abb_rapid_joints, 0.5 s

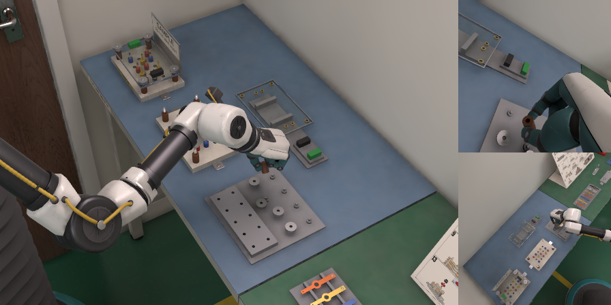R joints 9 35 86 16 -62 40, 486 -503 87, 6 7 -100, 80 -60 1, 3, tips 15 33 125, 16 57 126, 6 45 63, -10 42 56, -22 42 51. Torso joints 447. Base. Camera -352 -929 1145, 58 36 -74, 52 -85 -1
MoveAbsJ [9.0,35.4,85.6,16.5,-61.9,39.6], vmax, fine, tool0;
g_MoveTo 3.4;
Set_thumb [15.2,32.5,124.6];
Set_index [15.8,57.0,125.9];
Set_middle [6.3,44.9,63.1];
Set_ring [-10.4,42.4,56.0];
Set_little [-21.9,41.9,51.2];
Set_torso [446.6];
Set_base [0.0,0.0,0.0];

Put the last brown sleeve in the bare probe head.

MoveAbsJ [4.7,32.0,88.0,35.6,-40.7,49.0], vmax, fine, tool0;
g_MoveTo 0.0;
Set_thumb [16.7,45.0,120.4];
Set_index [17.9,44.6,121.8];
Set_middle [6.2,44.3,63.5];
Set_ring [-10.2,42.3,56.0];
Set_little [-21.5,41.8,51.2];
Set_base [0.2,0.0,0.0];
